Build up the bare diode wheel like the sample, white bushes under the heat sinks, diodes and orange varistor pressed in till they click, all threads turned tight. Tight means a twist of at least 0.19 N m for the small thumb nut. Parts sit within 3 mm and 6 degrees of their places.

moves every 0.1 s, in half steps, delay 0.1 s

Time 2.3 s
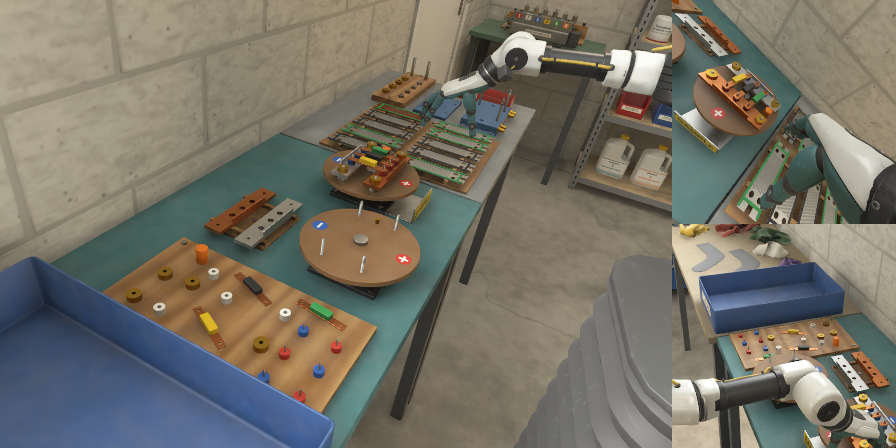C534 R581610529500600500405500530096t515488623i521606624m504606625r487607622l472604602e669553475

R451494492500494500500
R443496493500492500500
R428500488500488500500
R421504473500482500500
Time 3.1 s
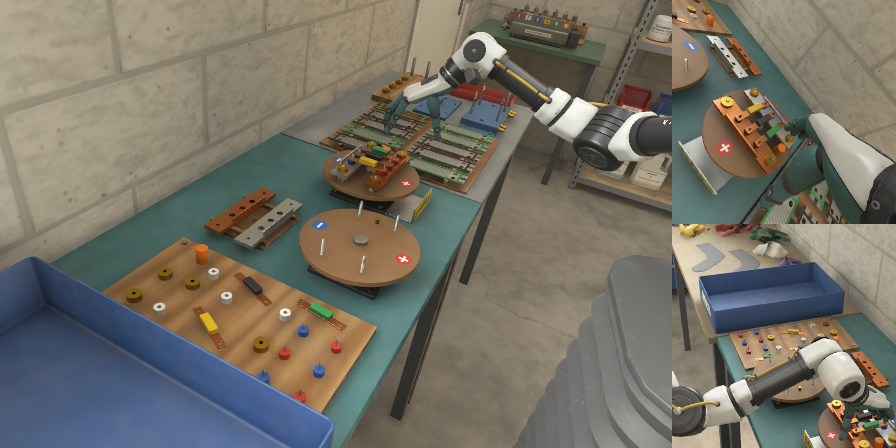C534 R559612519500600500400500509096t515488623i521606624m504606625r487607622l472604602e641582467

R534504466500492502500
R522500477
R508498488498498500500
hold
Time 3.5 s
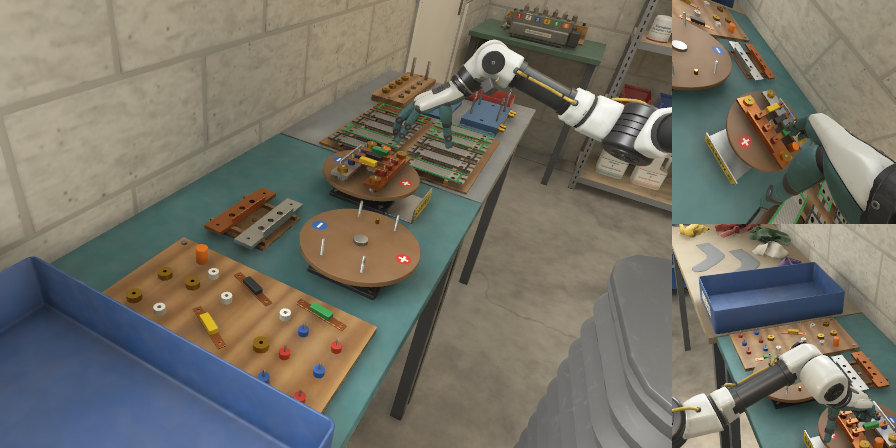C534 R565614513500600501400500504096t515488623i521606624m504606625r487607622l472604602e654579469

hold
hold
hold
hold
R503494495
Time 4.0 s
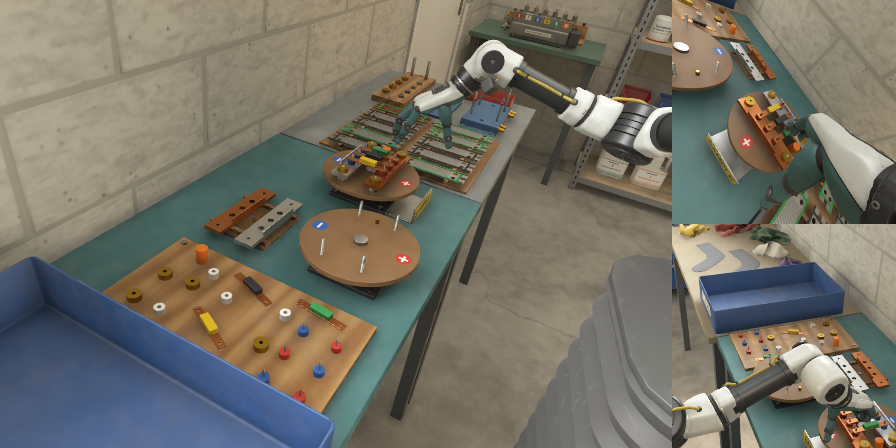C534 R565614513500600500400500503096t515488623i521606624m504606625r487607622l472604602e654579469

R503492493
hold
hold
hold
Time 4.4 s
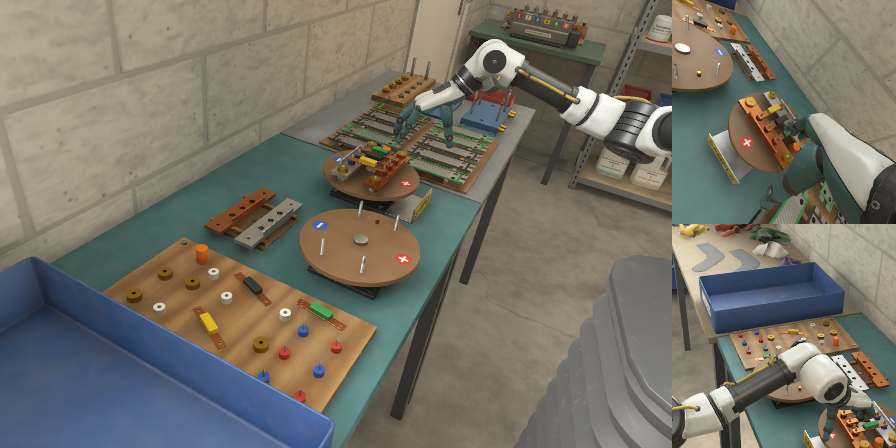C534 R565613512500600500400500503096t515488623i521606624m504606625r487607622l472604602e655578470

Rm500499500
Ri498500500m500488501r500494501l500499501
Ri496500500m500457488r500467498l502482507
Ri495500500m501443464r502439474l505451500
Rm502459455r502447453l507438474
Ri498500500m502482467r504472453l505459452
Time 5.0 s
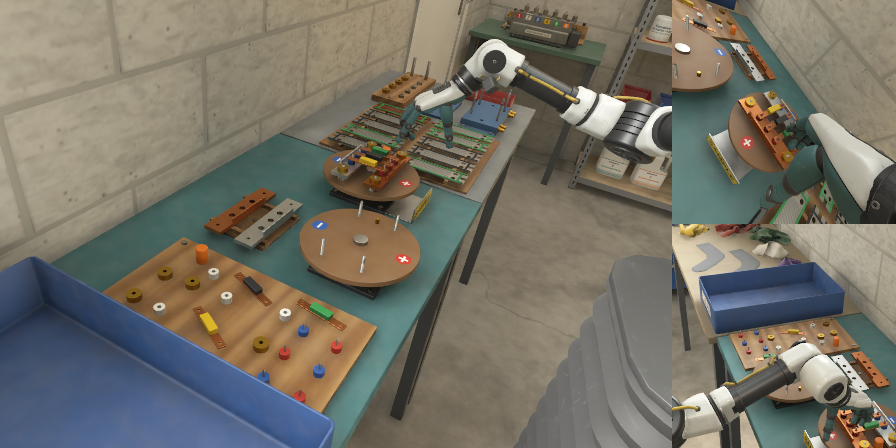C534 R565613513500600500400500503080t515488623i517606624m504561611r486567616l474580609e655578470

Rm501496487l503486463
Rm500498493r500499492l500502483
Rr500500498l500501496
Rm500500497r500500498l500501497 B502501503
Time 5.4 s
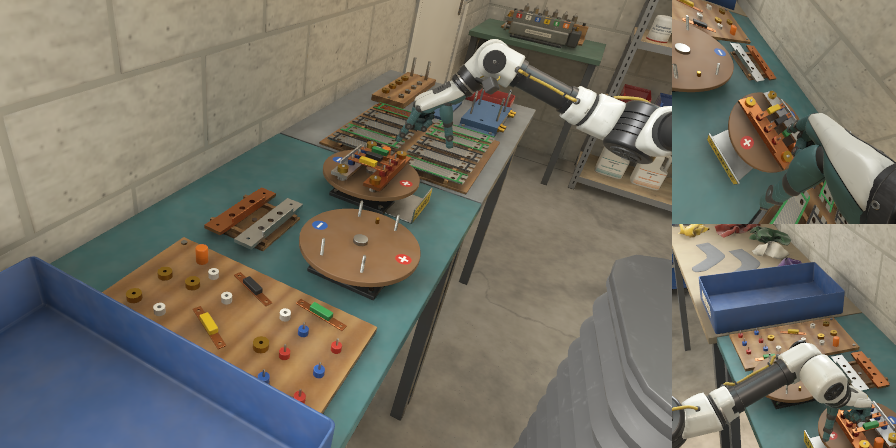C534 R565613513500600500400500503072t515488623i515605624m506544577r490539570l478539563e655578470

Rr500501496l501500498 B511505512
Rr500500498 B522512526
Rr500500498 B532517538
Rr500500499 B537520544
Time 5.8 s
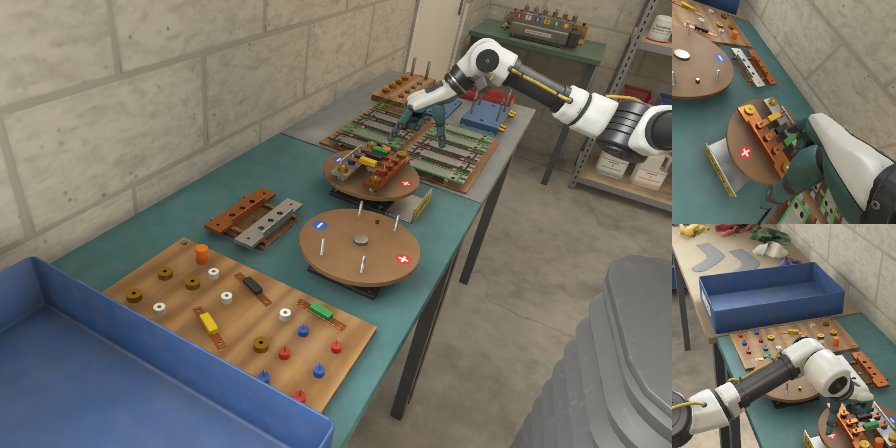C534 R557613509499600500400499500072t515488623i515606624m506544574r490540567l479539560e646578469

B537520543
B531517537
B521512526
B509505511
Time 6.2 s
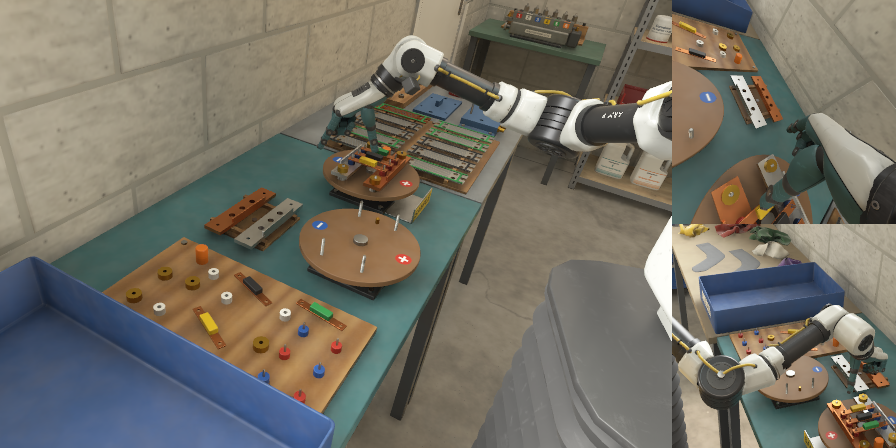C534 R517614493501600500401501487072t515488623i515606624m506544574r490540566l479539560e614578466

hold
hold
hold
hold
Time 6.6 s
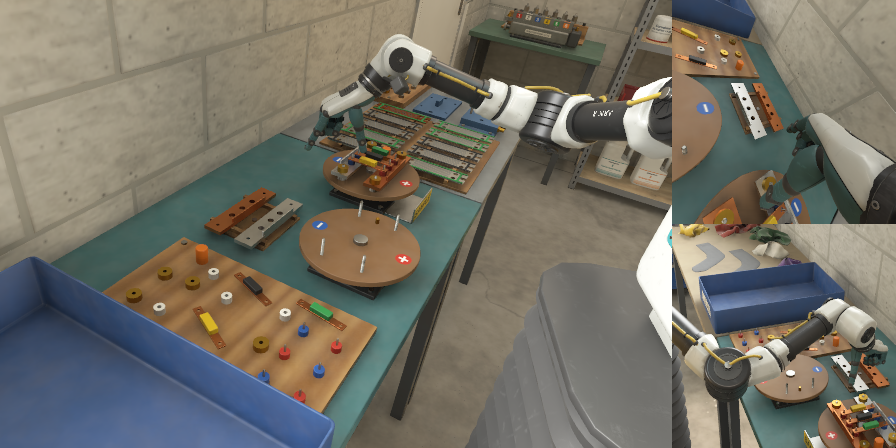C534 R515613492500600500401500486072t515488623i515606624m506544574r490540566l479539560e611577465

hold
hold
hold
hold
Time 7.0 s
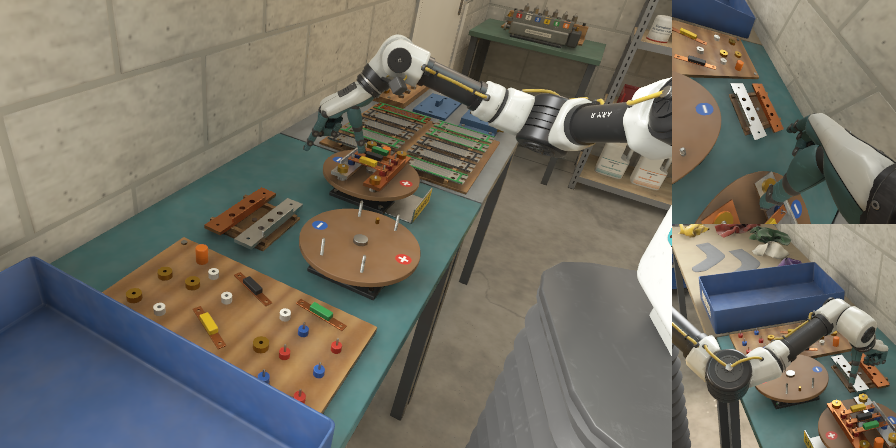C534 R513613491500600500401500485072t515488623i515606624m506544574r490540566l479539560e610578465

R501498485500496500500t500505501i500495501
R497500468500492500500t500512502i500489502
R491504438500484500500t500514501i500486501
R486510413500478500500t500512500i500487500
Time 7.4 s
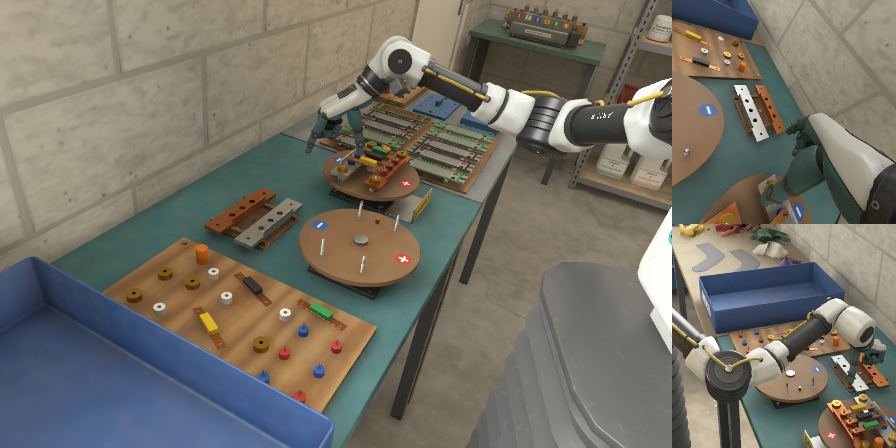C534 R513614488500600500401500483063t515494624i515599625m506544574r490540566l479539560e610579464

R484514395500474500500t500510500i500489500
R483514389500472500500t500512500i500488500
R483514389500470500500t500512500i500488500
R483516389500470500500t500510500i500488500
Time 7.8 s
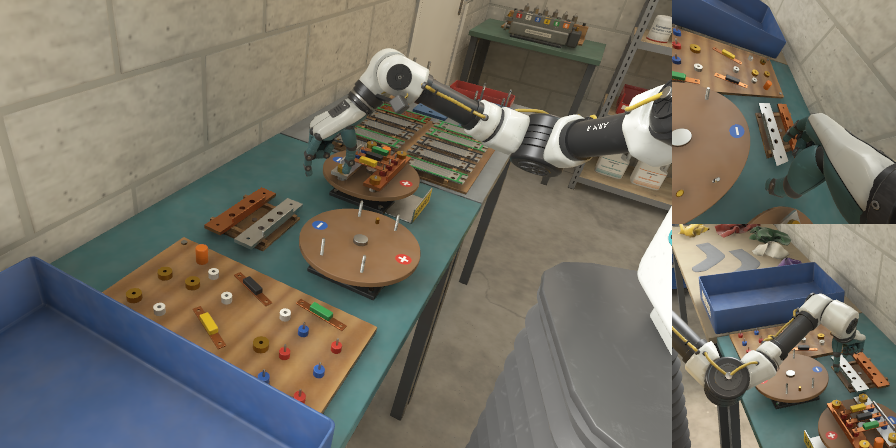C534 R510617468500600500406500466039t515509625i515583626m506544574r490540566l479539560e607588459

R483518389500472500500t500509500i500489500
R483518389500472500500t500509500i500495500
R483518389500470500500t500499500
R483518389500470500500t501512497i501485496m500500498r500501499l500500499
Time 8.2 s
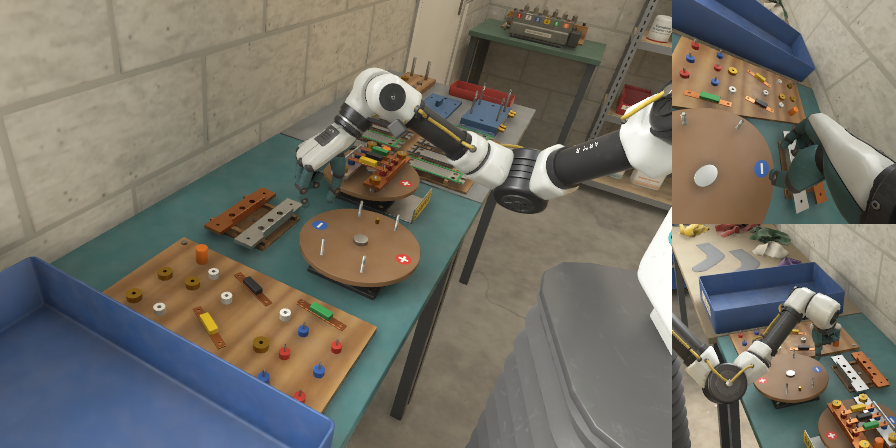C534 R506621446500600500415500447020t515522625i516569626m506544574r490540566l479539560e598601445

R483520389500472500500t500504500i500498500m500500499r500501500l500500499
R483524389500472500500t501514497i501489497m500500499r500500499l500500499
R484526391500472500500t499498501i499506502m500500501r500500501l500500501
R484530393500472500500i499505501l500500501
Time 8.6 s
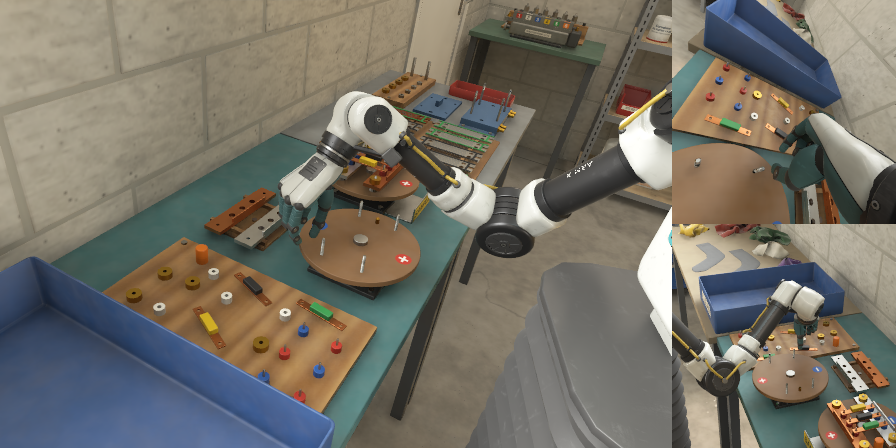C534 R502626423500600500428500430008t516530624i516562624m506544573r490540566l479539559e587610425

R486532403500474500500
R489536417500478500500
R494534442500484500500t500499500
R497528468500492500500
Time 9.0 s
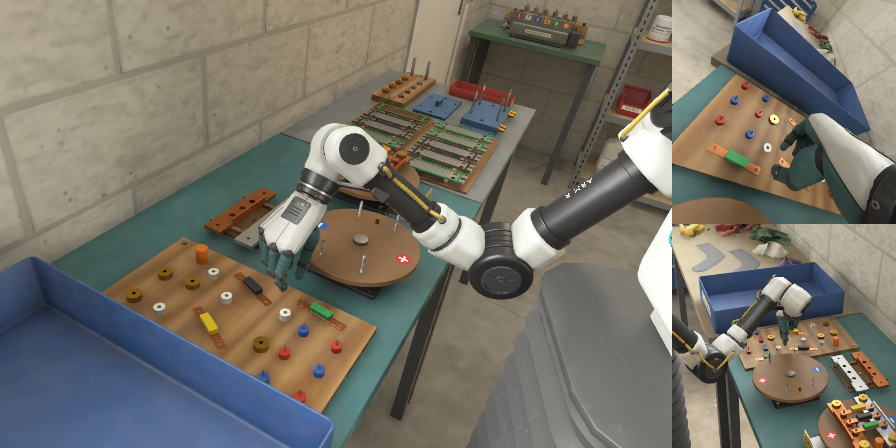C534 R498633403500600500443500418013t515527624i515567625m506544574r490540567l479539560e580614404

R500518488
R501510496
hold
hold
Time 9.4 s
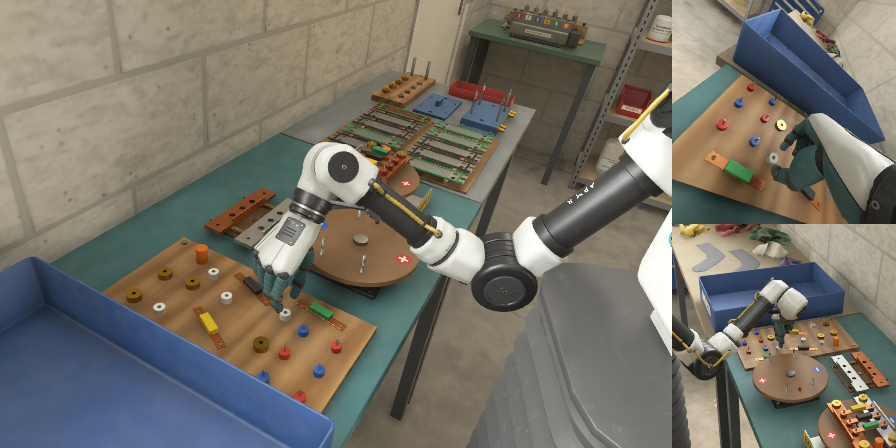C534 R498638399500600500446500416014t515526624i515567625m506544574r490540567l479539560e580615400

hold
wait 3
R502500498
R499504496
R499506494
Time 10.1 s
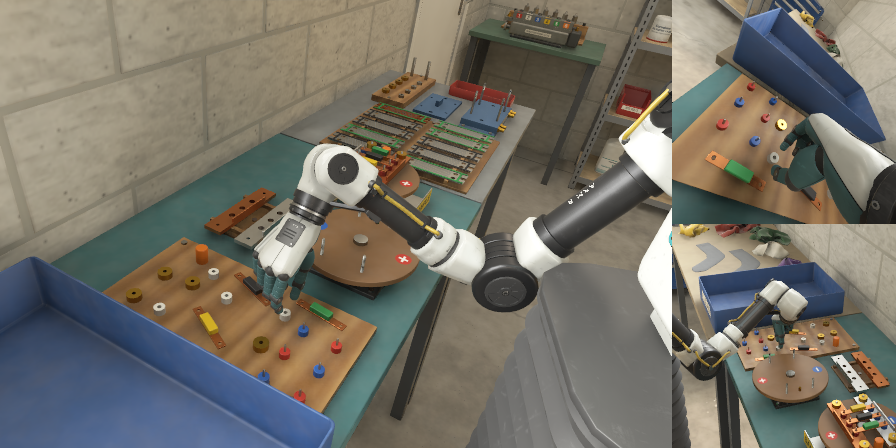C534 R498639399500600500445500416014t515526624i515567625m506544574r490540567l479539560e580615400

R498506492
R501508494
R501508494
R499508496
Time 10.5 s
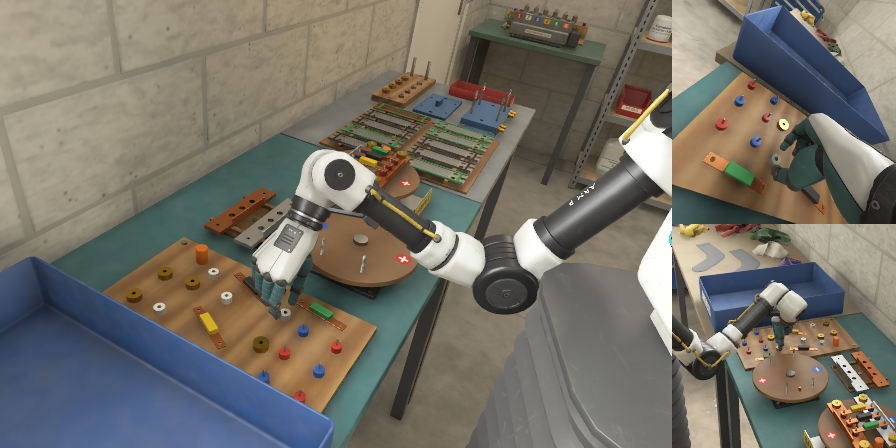C534 R497641398500600500445500416014t515526624i515567625m506544574r490540567l479539560e580615399

R499508496
R502508498
R502508498
R502508498
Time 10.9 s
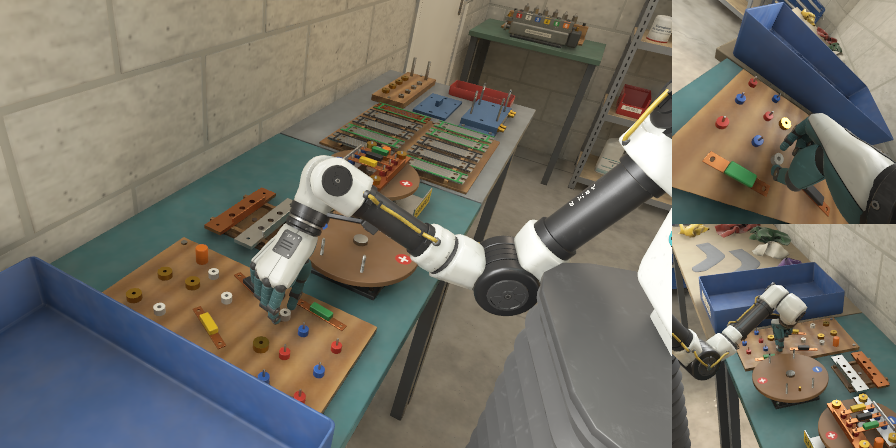C534 R497644398500600500445500416014t515526624i515567625m506544574r490540567l479539560e581615398

R502506498
R502496498
hold
hold
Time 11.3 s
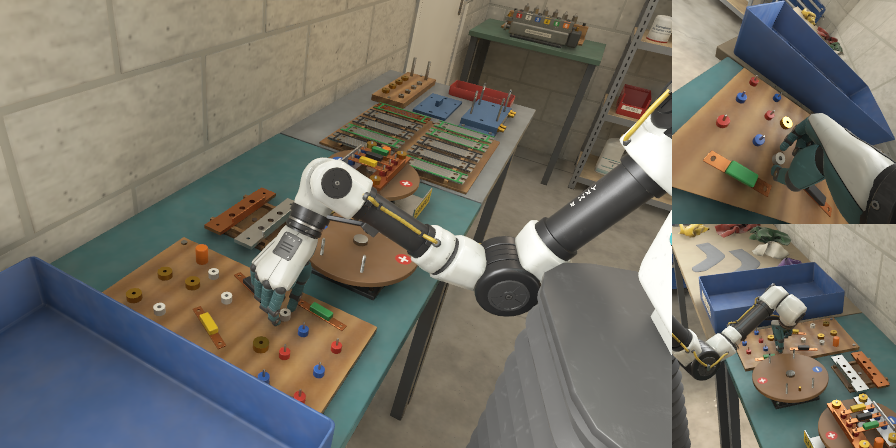C534 R497644398500600500445500416014t515526624i515567625m506544574r490540567l479539560e581615398

hold
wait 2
R504496499t500504500i500498500
R506494499t500505500i500496500
Rt500505500
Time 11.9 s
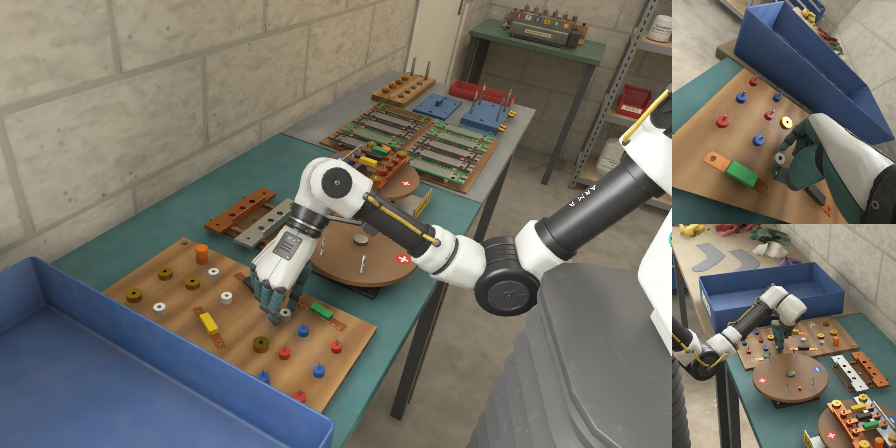C534 R497644398500600500445500416011t515528624i515566625m506544574r490540567l479539560e581615398

Rt500504500i500496500
Rt500504500i500496500
Rt500502500i500498500
Rt500504499i500496499r500500499l500500499
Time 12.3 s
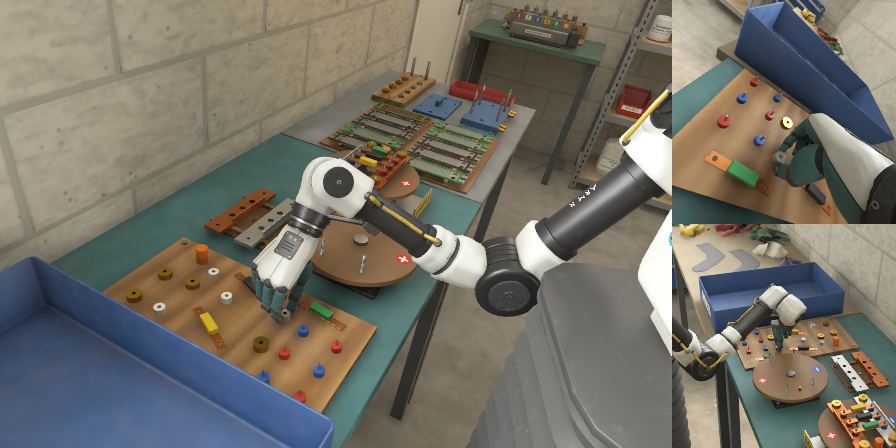C534 R498644398500600500445500416006t515532625i515563626m506544574r490540567l479539560e581615398

Rt501508497i501492497m500500497r500500497l500500497
Rl501500497
Rt501509498i502491498m500500497r500500497
Ri501492498m500500497r500500497l501501498
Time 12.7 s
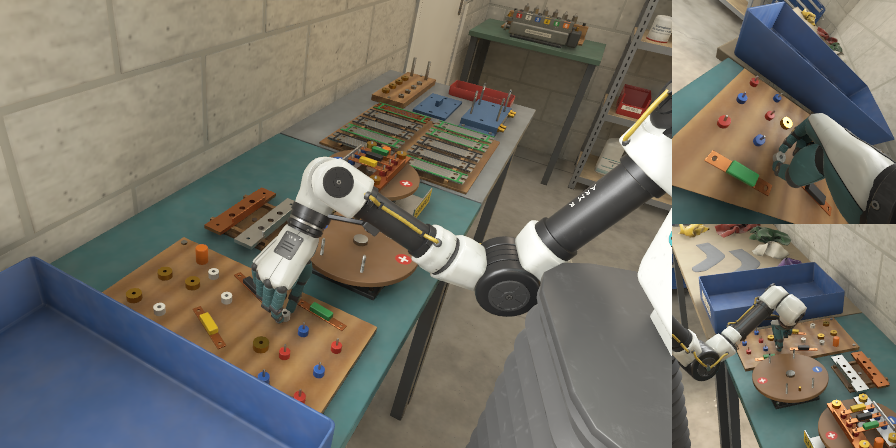C534 R498644398500600500445500416005t515533624i515561625m506544571r490540564l479539557e581615398

Rm500500497r500500497l501500498
Rt500506498i500494498m500500497r500500497l500500498
R502496498t500504499i501496499m500500497l500500498
R502484500r500501499l500501499
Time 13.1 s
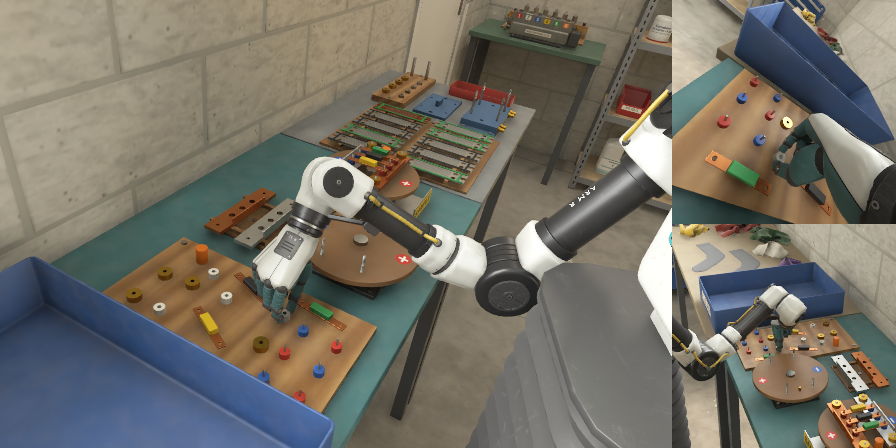C534 R498644398500600500445500416005t515533624i515561625m506544568r490540560l479540555e581615398

R504468501m500500499
R509440514i500496499m500500501
R516420529
R527416552
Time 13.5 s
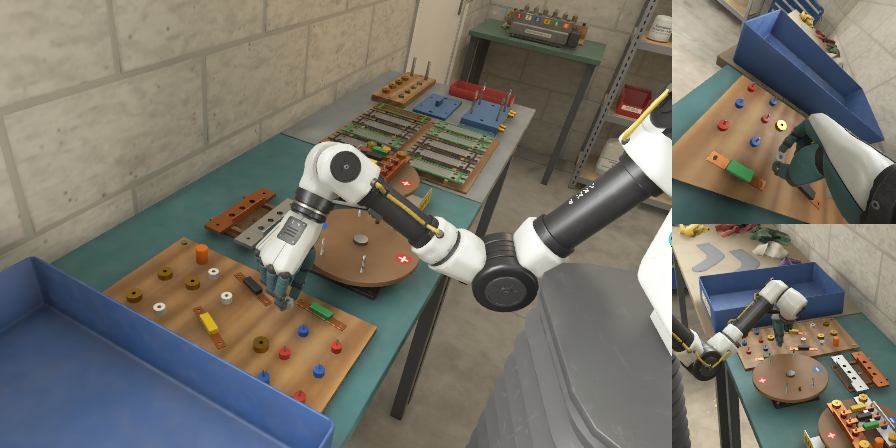C534 R499635400500600500445500416005t515532625i516562625m506544567r490541560l479541554e580615400

R537426570t500506498i501495498
R542438585t500507498i501494498
R545448589t500507498i501493498m500500499r499501499
R548458592t500508498i501492498m500500498r499501498l500500499
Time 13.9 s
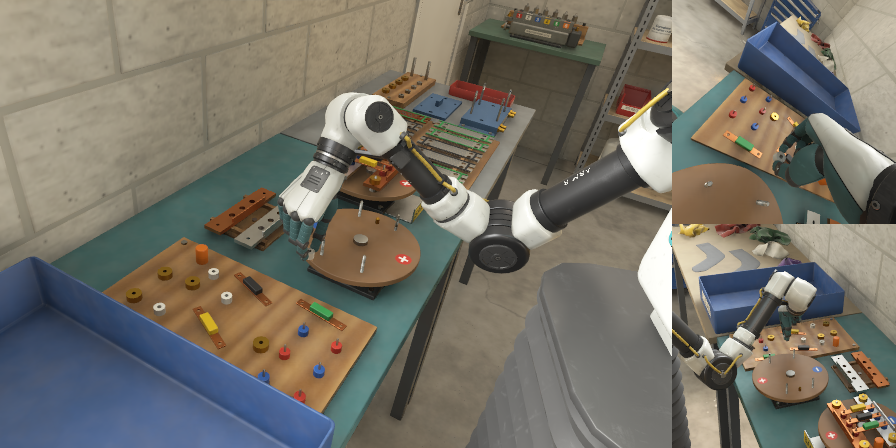C534 R506621415500600500445500416005t515533624i516562625m506544567r490541560l479541554e584611419

R550466594t500507498i501493498
R549474596t500508498i501492498m500500498l500500499
R549480598t501507498i501493498
R549488600t500504499i500496499m500501500
